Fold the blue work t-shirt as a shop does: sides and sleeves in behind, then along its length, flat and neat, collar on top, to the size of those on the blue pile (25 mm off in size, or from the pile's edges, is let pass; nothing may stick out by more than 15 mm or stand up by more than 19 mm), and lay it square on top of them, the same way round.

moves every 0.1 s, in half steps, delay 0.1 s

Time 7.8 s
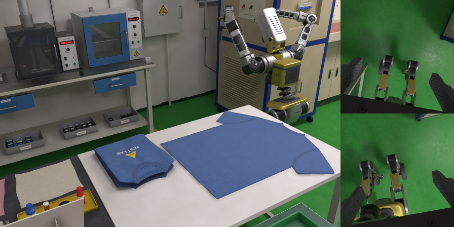C526 R690646874500600500585500553110e759608863 L606640872500600500585500553110e604605803

B530501545
R498500501 B534501551
R498500501 B538502556
B541503561
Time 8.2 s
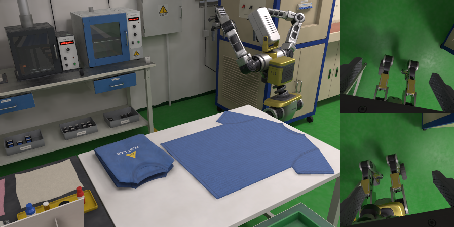C526 R668646886500600500576500565110e735608888 L586640870500600500576500565110e593605801

B544503566
B546503570
B549503574
R499500498 L499500498 B551504578
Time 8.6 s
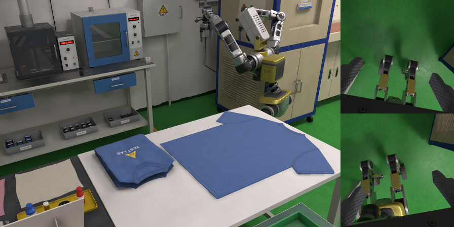C526 R642646895500600500564500577110e711608906 L563640865500600500564500577110e583605799

B553504581
B555504582
B556504584
B556504585
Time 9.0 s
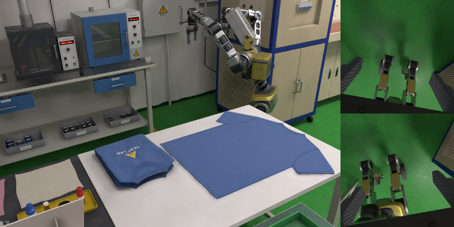C526 R604646899500600500543500590110e668608926 L535640852500600500544500590110e570605792

R499500498 B557505586
B557505586
B556505585
B555504584
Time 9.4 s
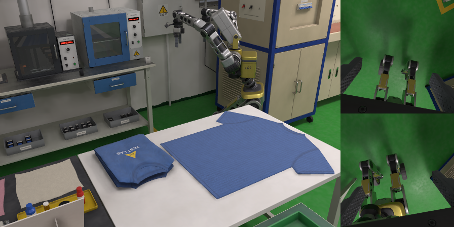C526 R563646893500600500519500598110e618608936 L508640830500600500519500598110e558605781

B554504582
B553504580
R500500500 B551503577
B549503573
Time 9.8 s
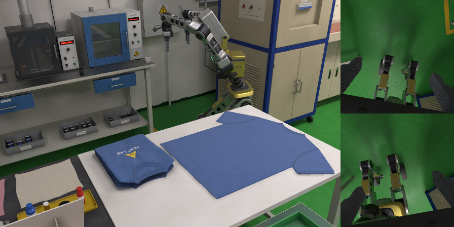C526 R523646876500600500492500600110e559608931 L487640800500600500492500600110e547605765

B546503569
B543503565
B540502561
B537502556
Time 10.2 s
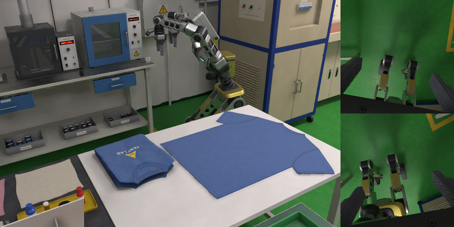C526 R499646859500600500474500596110e530608922 L478640778500600500474500597110e544605756

B533501550
L500500500 B529501544
B525501538
R501500502 B521501531
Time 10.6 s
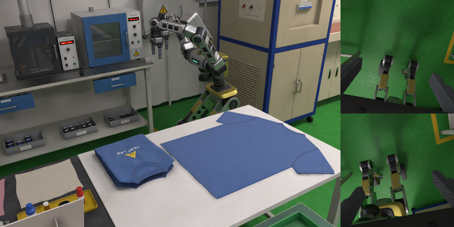C526 R482646842500600500459500591110e503608909 L474640758500600500460500591110e542605747

B516500524
L499500503 B512500517
B507500511
R501500502 B504500505
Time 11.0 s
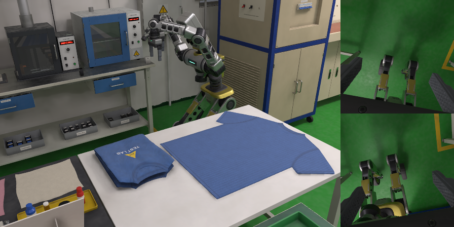C526 R475646832500600500452500588110e490608900 L472640748500600500453500588110e541605742

B507500501
B516500499
B529500500
B540500500
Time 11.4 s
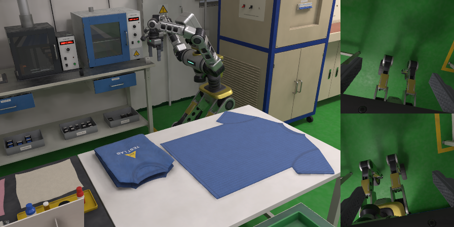C526 R472646830500600500452500588110e486608898 L470640746500600500452500588110e539605740

B549500500
B557500500
B562500500
B566500500
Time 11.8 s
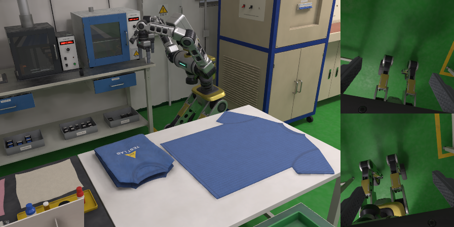C526 R454646820500600500452500588110e469608889 L452640736500600500452500588110e521605731

B567500500
B566500500
B563500500
B558500500
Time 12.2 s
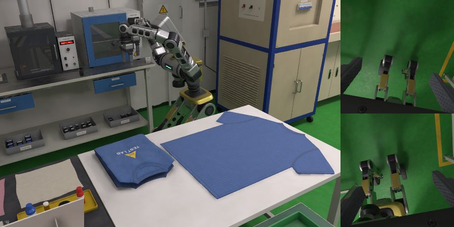C526 R429646807500600500452500588110e444608875 L427640723500600500452500588110e496605717

B551500500
B543500500
B533500500
B522500500
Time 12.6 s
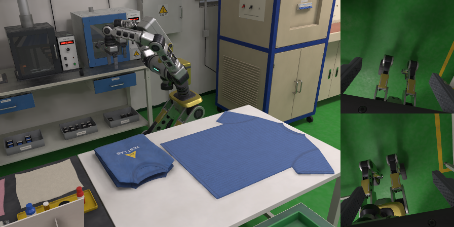C526 R407646795500600500452500588110e421608863 L405640711500600500452500588110e473605705

B511500500
B503500503
B500500508
B502500514
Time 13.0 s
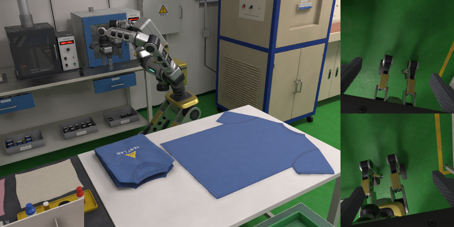C526 R404646793500600500451500587110e418608861 L402640709500600500452500588110e471605703

B504500521
B505500528
B506500535
B507500541
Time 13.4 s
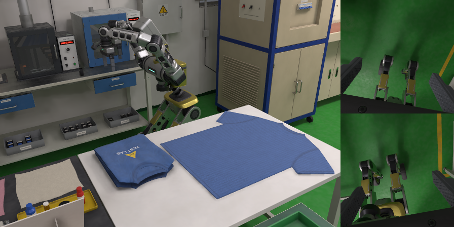C526 R403646787500600500446500584110e413608856 L406640703500600500447500585110e475605702

R499500498 L501500497 B508500547
B508501553
B509501558
B510501563
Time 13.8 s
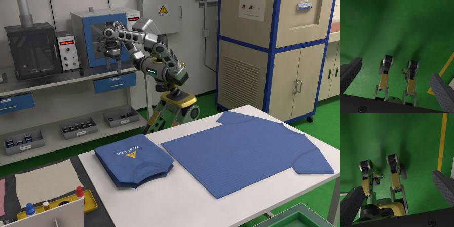C526 R400646773500600500435500576110e401608843 L415640691500600500436500576110e484605699

R499500498 B511500567
B511500571
B512501575
B512501579
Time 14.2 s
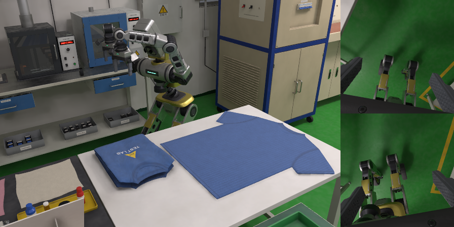C526 R400646753500600500422500562110e388608822 L431640675500600500422500562110e497605697

R502500499 L502500499 B513501581
B513501583
B513501584
B513501585
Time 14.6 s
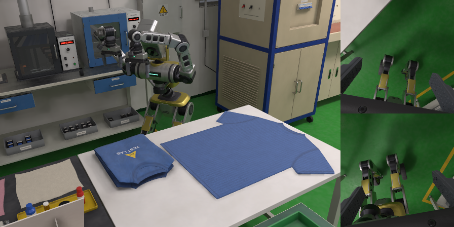C526 R406646730500600500409500541110e377608794 L455640662500600500409500542110e514605699

B514501586
B514501586
B513501585
B513501583
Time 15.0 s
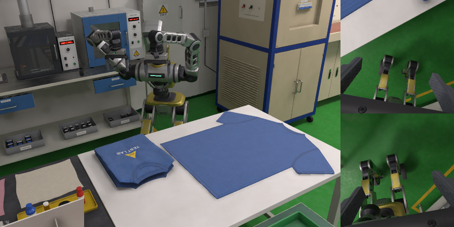C526 R420646705500600500401500514110e374608754 L486640653500600500401500514110e534605706

B513501581
B512501579
B512501576
B511501573
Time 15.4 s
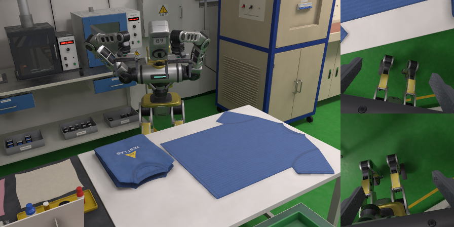C526 R435646689500600500400500492110e378608731 L510640653500600500400500493110e544605714

B511501569
B510501564
B509500559
B508500554
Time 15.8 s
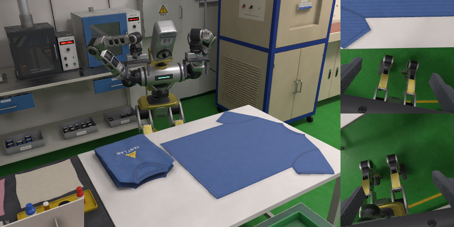C526 R452646678500600500404500472110e388608707 L533640658500600500404500472110e554605724

R498500501 L497500499 B508500548
B507500542
B506500536
B505500530
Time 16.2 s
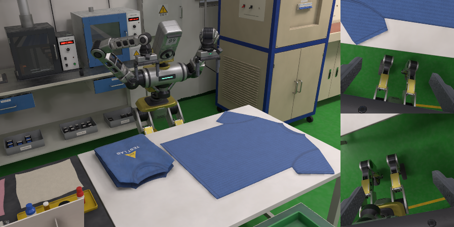C526 R465646671500600500409500458110e398608691 L548640663500600500409500459110e559605732

B504500523
B502500516
R497500499 L497500499 B501500509
hold
